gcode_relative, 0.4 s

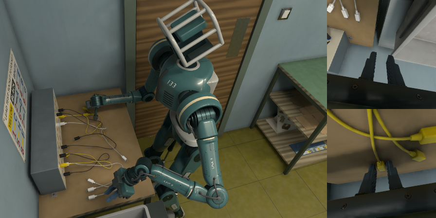R 423 -381 16, 2 -67 -74, 100 4 -2, 22. L 454 318 162, 68 0 -73, 0 100 0, 22. Base. Camera 482 843 1176, -28 -65 -70, -94 32 8

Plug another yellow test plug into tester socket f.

T1 G91 G1 X-0.5 Y-0.7 Z-0.1 A0.2 B0.0 C-0.1 S0.0
